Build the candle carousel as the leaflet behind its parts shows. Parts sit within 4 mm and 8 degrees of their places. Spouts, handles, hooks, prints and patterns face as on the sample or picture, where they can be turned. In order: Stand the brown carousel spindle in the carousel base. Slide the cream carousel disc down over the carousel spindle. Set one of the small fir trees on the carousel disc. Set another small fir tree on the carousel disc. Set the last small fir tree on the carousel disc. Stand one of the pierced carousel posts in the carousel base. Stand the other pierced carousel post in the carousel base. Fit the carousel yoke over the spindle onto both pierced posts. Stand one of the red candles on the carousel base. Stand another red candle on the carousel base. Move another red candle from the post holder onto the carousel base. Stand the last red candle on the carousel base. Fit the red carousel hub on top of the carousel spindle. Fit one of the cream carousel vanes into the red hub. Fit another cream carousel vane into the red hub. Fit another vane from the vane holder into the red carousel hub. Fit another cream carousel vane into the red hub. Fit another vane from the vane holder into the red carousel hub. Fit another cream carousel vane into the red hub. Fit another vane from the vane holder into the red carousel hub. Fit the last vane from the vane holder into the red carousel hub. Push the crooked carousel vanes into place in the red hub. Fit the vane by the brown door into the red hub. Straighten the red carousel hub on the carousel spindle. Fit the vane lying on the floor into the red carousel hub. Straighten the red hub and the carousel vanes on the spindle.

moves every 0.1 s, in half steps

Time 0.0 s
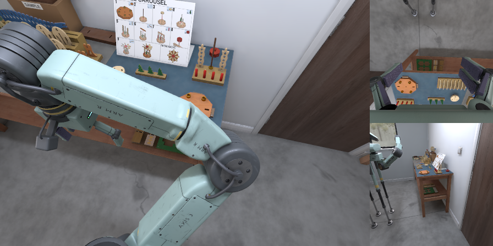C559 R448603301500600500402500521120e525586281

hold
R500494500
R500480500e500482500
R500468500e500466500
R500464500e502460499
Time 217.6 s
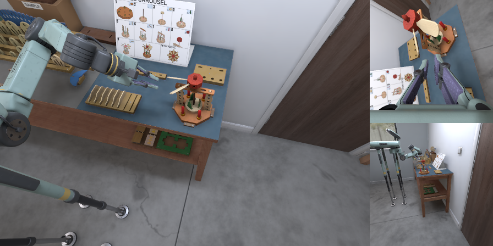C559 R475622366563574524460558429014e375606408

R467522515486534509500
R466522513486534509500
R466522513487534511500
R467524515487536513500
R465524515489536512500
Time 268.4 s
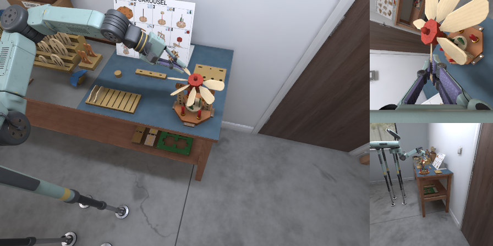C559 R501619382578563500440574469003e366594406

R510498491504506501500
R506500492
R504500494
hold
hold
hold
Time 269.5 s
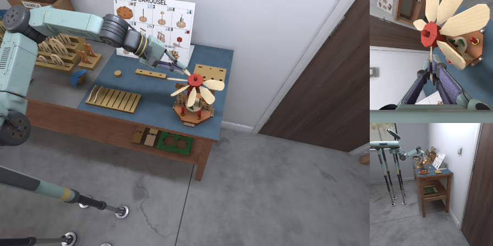C559 R500619380578562507444575464005e368594405

R487500485499470498500e516500499
R488502483499466498500e527502498
R488502483499466498500e534502495
R489502480499466498500e544506494
R491500480499466498500e552506492
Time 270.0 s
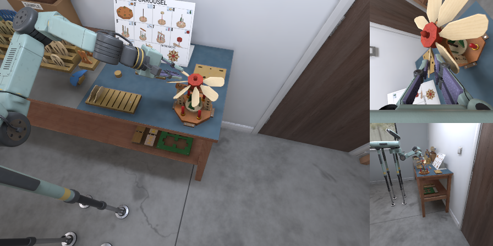C559 R497620375574561530459575449014e375595405

R493502479499464498500e557502488
R493504479499464498500e559494481
R495502478499466498500e563498480
R497502478499466498500e568500476
R499502477499466498500e567494472
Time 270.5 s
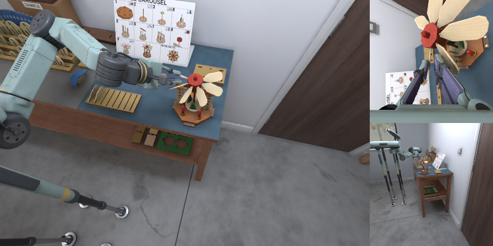C559 R496620370562560551478576438014e391596400

R500502479500468500500e555484470
R501500483500474500500e545484471
R501500489500482500500
R500500494500490500500
hold
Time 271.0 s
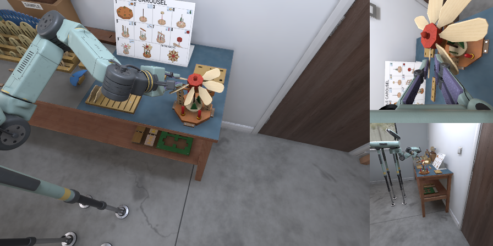C559 R496620366552559561490576435014e401593394

R501498502
R501496504
R501496504
hold
hold
hold
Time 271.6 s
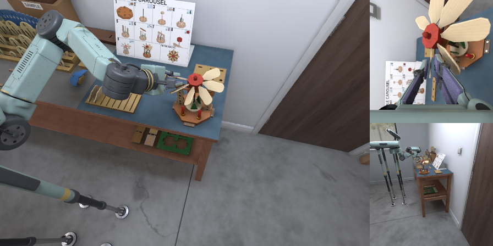C559 R496620367552559561489576435014e401592394

R493492492
R484484484
R471472474
R459468471
R442486489496508501500
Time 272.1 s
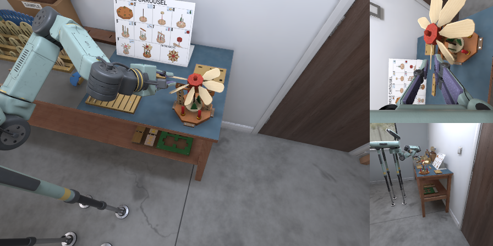C559 R489614362553559561489576435014e400589393

R430510510490520501500
R431524522484528503500
R442526521483532506500e410574559
R447526519483534507500
R452524520483534507500
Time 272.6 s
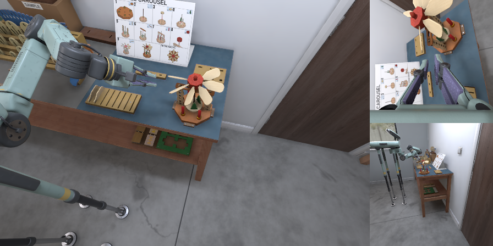C559 R473620366563568536468566432014e378603407

R450522520483534507500
R449522518484536509500
R449522518484534509500
R449524518485534511500
R447524519485534513500
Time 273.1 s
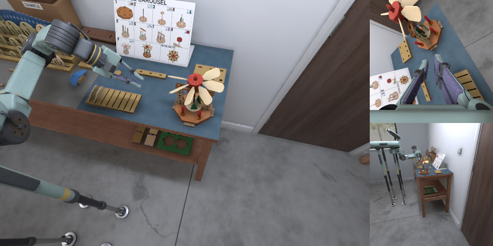C559 R459626371564576506443553437014e357623412

R447524519488536514500
R447524519488536514500e463558495
R447524519488534514500e475552493
R449524518490534516500
R449524518493534517500
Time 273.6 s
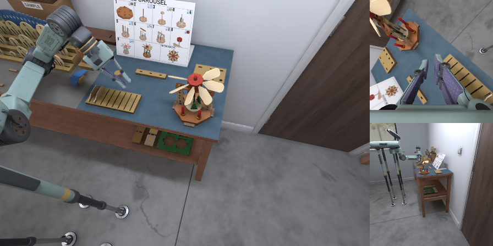C559 R445632376552583479419539455014e348637410

R447522519493534517500e477512495
R447522519493534517500e469488495
R445524520493536519500e461464496
R447522519495534518500e455456496
R446522522497534518500e460444494
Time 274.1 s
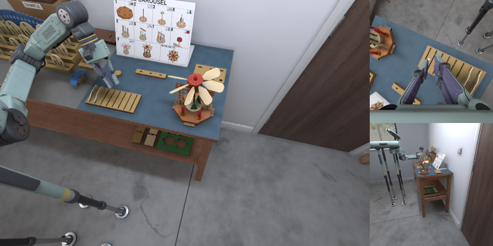C559 R431638381529588461405523481014e338634409

R448522521497534518500e467442494
R446522522498534520500e472438492
R445522520500534519500e476438491
R446522522502534518500e484436490
R444524522502534518500e486434488
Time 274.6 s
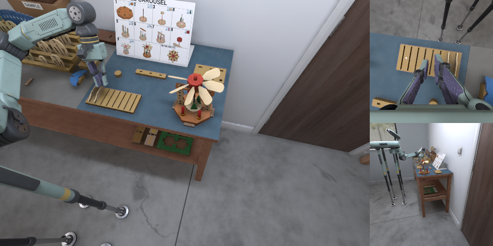C559 R417644387501590456401507511014e331618407

R444530522502528514500e480440483
R446536522504522511500e470448480
R464534514502512506500e478464484
R485528505e489480491
R496518501e494492496
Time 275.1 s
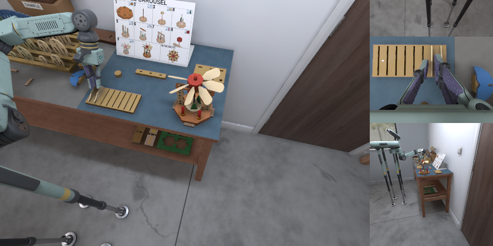C559 R408652390489590457403500525014e326607403

R500508500e500502500
R500502500e500502500
hold
hold
R500508500
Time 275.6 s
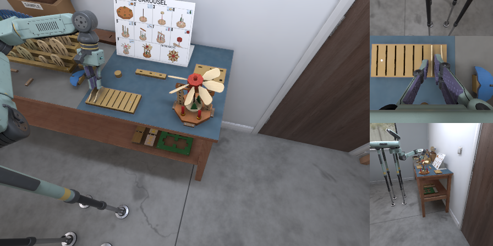C559 R408652390489590457403500525014e326607403

R500516500
R500526500
R500530500
R500528500
R501520502
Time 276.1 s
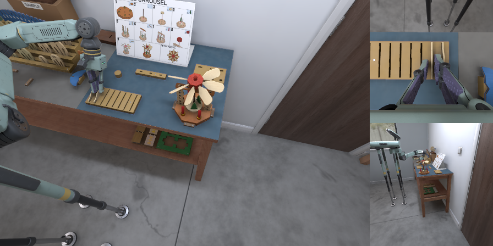C559 R408659390489590457403500525014e325611403

R501512502
R500506500
hold
hold
R500500500500500500486
hold
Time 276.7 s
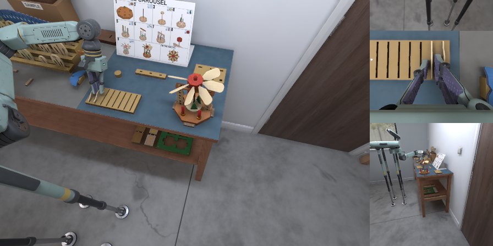C559 R408660391489590457403500525014e325612403

hold
hold
hold
hold
hold
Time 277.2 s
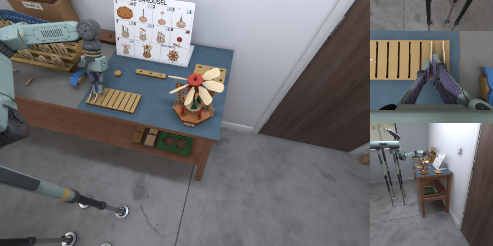C559 R408660391489590457403500525003e325612403

hold
hold
hold
R500488500
R504474501
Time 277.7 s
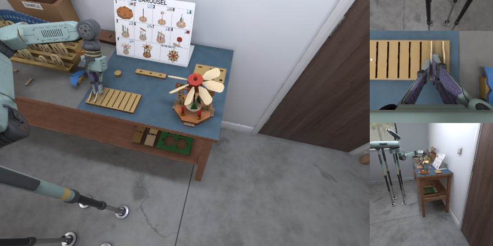C559 R408660391489590457403500525003e325612403

R520456502
R541448504499498498500
R565450506499492492500e545474511
R585456508496484482500e544486511
R594458510496480476500e535496510
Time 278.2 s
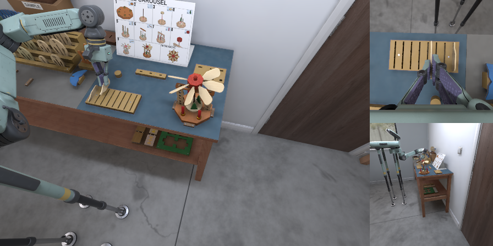C559 R421647392497590456402506519003e334606405

R592462510497476472500e523502507
R594462510498474469500
R592462510501474470500
R592462510503474470500
R591462509503474470500
